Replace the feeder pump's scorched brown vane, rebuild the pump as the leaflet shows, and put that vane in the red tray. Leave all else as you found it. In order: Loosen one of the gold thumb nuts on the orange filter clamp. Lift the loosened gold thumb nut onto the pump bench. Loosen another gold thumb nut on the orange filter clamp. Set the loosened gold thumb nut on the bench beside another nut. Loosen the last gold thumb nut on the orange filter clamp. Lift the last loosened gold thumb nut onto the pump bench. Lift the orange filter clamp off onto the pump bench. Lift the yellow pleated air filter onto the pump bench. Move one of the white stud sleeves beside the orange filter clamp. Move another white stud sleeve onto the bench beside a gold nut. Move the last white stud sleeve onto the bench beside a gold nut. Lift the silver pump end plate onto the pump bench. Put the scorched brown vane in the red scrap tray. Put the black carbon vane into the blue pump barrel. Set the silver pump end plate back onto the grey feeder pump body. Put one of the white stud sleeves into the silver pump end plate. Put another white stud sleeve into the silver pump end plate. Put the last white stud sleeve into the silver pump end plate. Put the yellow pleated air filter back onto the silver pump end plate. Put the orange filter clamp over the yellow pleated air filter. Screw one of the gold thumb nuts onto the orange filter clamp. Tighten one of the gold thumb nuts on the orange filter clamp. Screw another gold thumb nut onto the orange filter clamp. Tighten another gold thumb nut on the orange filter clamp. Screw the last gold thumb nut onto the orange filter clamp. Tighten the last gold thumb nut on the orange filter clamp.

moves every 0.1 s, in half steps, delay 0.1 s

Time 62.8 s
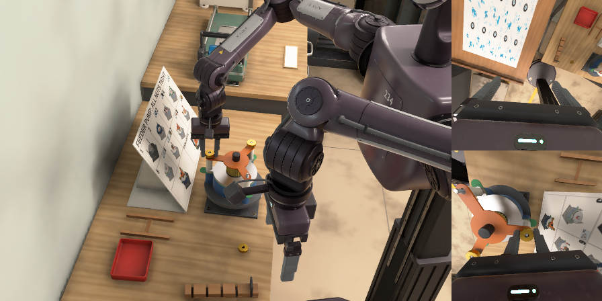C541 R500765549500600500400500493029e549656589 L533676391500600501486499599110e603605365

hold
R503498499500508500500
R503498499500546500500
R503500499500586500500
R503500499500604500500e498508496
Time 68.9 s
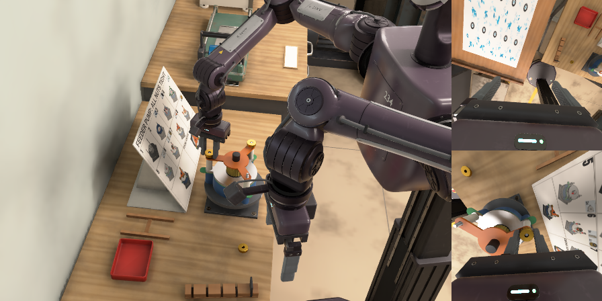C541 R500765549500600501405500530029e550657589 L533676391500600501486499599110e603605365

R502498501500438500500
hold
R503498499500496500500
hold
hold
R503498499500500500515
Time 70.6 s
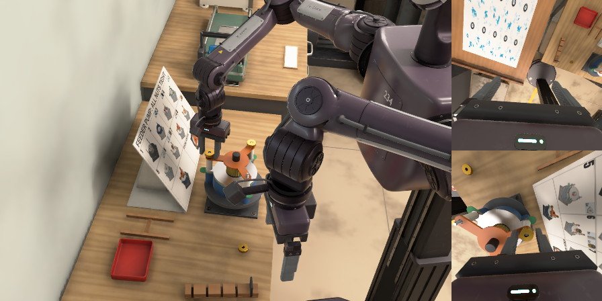C541 R500765549500600501411500546038e550658590 L533676391500600501486499599110e603604365

R503500499500606500500
R501496498500608500500e498508499
R503498499500608500500
R503498499502606501500
R503498499502606501500
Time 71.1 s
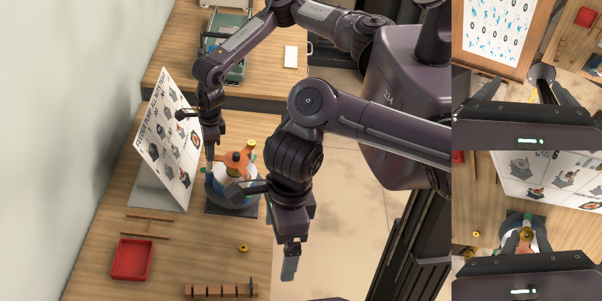C541 R500765549501600500495500600038e551661590 L533676391500600501486499599110e603605365

R503498499500608500500
R502498501500608500500e498508496
R502500501500606500500
R501500498500606500500
R503498499500608500500
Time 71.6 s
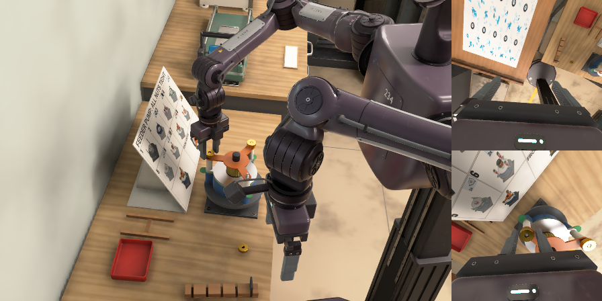C541 R500765549500600500583500556038e552663591 L533676391500600501486499599110e603604365

R503498499500608500500
R503498499500606500500e498504499
R503498499500606500500
R503498499500606500500
R503498499500606500500
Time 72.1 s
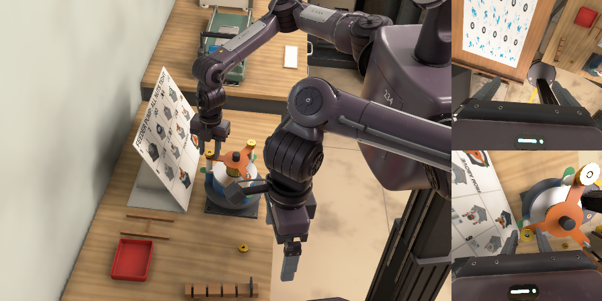C541 R500765549500600499590500457038e554666591 L533676391500600501486499599110e603605365

R503498499500606500500
R503500499500608500500
R502500501500608500500e496506495
R502498501500600500500
R501498498500560500500
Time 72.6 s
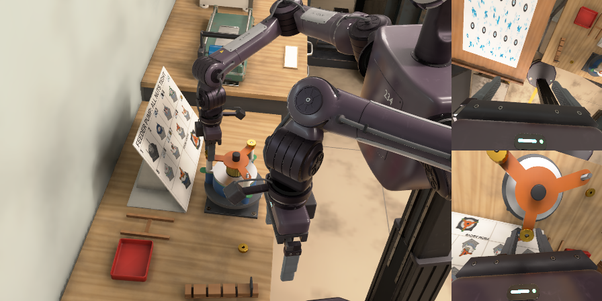C541 R500765549499600500509500400038e555668592 L533676391500600501486499599110e603605365

R504500498500520500500
hold
hold
R502498501500500500462
hold
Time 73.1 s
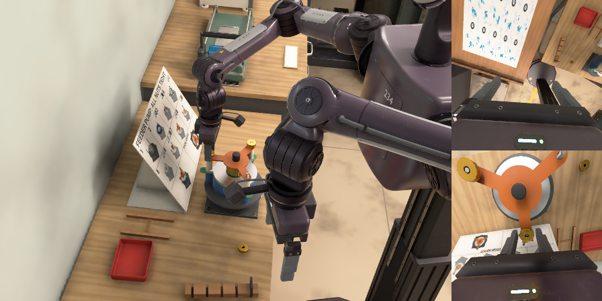C541 R500765549499600500482500402038e555669592 L533676391500600501486499599110e603605365

R501498498
hold
hold
hold
R503498499500492500500
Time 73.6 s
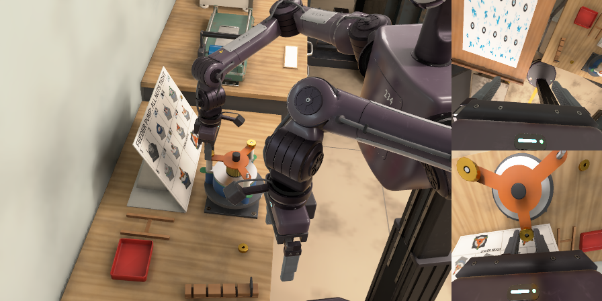C541 R500765549500600500482500402028e555669591 L533676391500600501486499599110e603605365

R503498499500454500500
R503498499500414500500
R503498499500396500500
R503498499500392500500e491488496
R503498499500392500500
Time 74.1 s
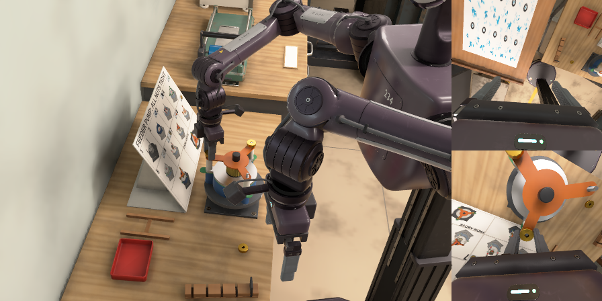C541 R500765549500600500546500411028e555668591 L533676391500600501486499599110e603605365

R502498501500394500500
R502498501500394500500
R502498501500394500500
R502498501500394500500
R502498501500392500500e491484496
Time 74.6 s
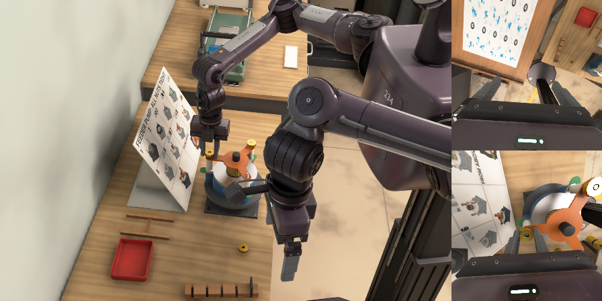C541 R500765549500600500600500494028e553666591 L533676391500600501486499599110e603605365

R502498501500392500500
R502498501500392500500
R502498501500394500500
R502498501500394500500
R502498501500394500500
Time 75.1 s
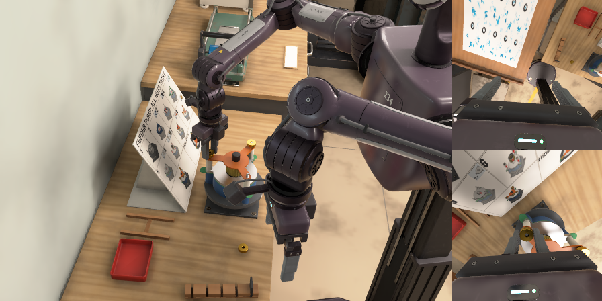C541 R500765549500600500556500583028e552663591 L533676391500600501486499599110e603605365

R502498501500394500500e492486494
R502498501500392500500
R502498501500392500500
R500498500500392500500
R500498500500394500500
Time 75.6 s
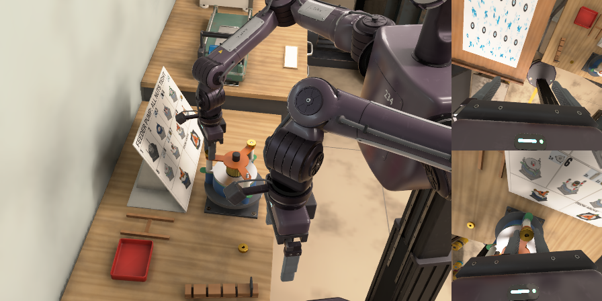C541 R500765549501600500458500591028e551660590 L533676391500600501486499599110e603605365

R500498500499394502500
R500498500499392502500e492484494
R503498499500392500500
R503496499500400500500
R503492499500440500500
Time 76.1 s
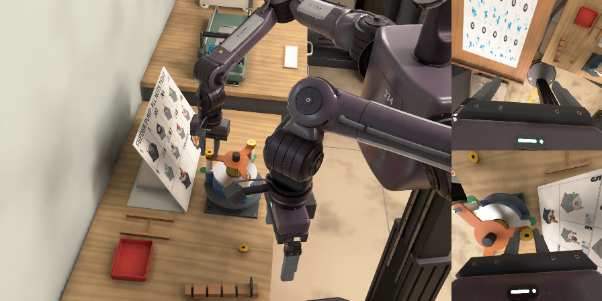C541 R500765549500600500401500510028e549657589 L533676391500600501486499599110e603605365

R503488499500480500500
hold
hold
hold
hold
R503480499
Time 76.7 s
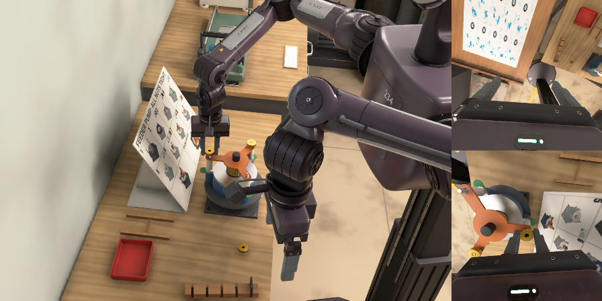C541 R500763549500600500400500493028e550655589 L533676391500600501486499599110e603605365

R502464497500502500500
R508466481500512500500
R513480466500526500500
R517504442500546500500
R522530423500566500500
